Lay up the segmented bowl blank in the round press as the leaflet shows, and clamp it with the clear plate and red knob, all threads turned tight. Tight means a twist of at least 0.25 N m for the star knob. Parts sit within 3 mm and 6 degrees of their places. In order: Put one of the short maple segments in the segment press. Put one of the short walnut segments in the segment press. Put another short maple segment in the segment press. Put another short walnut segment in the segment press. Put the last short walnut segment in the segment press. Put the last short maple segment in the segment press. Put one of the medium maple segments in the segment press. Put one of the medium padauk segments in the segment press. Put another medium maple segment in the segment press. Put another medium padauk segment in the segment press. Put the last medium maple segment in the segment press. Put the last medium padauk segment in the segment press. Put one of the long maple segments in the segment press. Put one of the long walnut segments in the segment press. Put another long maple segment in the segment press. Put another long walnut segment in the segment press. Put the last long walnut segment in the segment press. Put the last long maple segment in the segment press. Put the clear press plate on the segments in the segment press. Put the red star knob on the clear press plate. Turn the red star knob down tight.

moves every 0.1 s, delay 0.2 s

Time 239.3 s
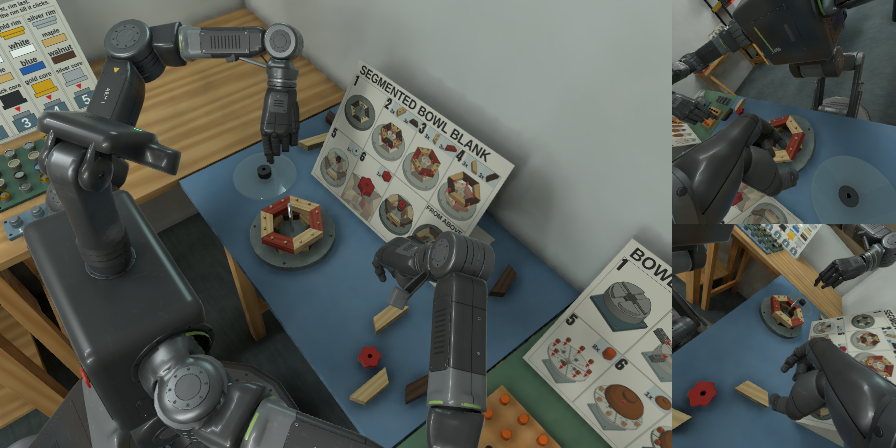C552 R525702369500600500438500578021t515522624i515573625m506544574r490540566l479539559e529671279 L466694449492600502504498600021t515478624i515427625m506456574r490460566l478461559e398652477

L505506543501489494500
L511510539501489494500
L518511534501490494500
L522517531502490495500e517507499
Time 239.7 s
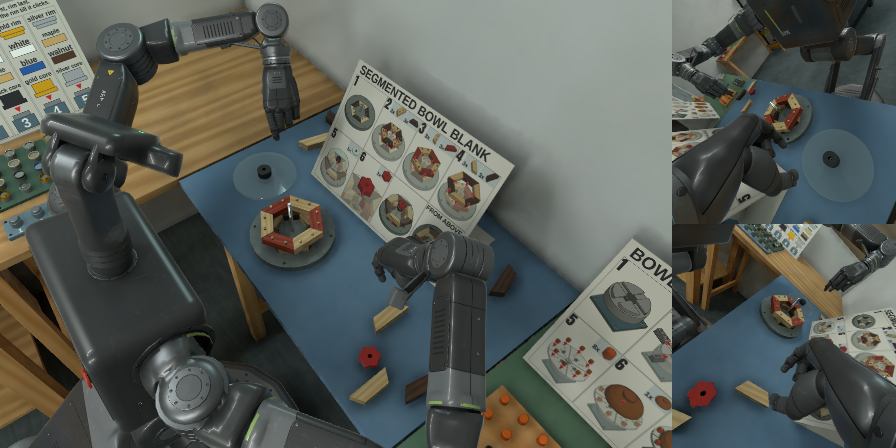C552 R525702369500600500438500578021t515522624i515573625m506544574r490540566l479539559e529672279 L466696469499600501489499599021t515478624i515427625m506456574r490460566l478461559e394655478

L525519527502490495500
L527519525502491495500
L526521523502492496500
L522521519501493496500
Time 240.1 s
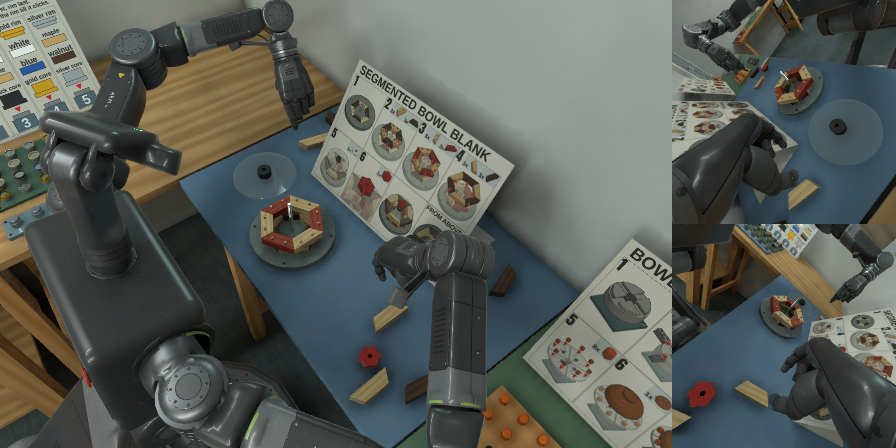C552 R525701369500600501438500578021t515522624i515573625m506544574r490540566l479539559e529671279 L476703485507600503472499596021t515478624i515427625m506456574r490460566l478461559e399659478

L516524513501495497500e516510498
L509524507501497498500
L503522503
L500517501
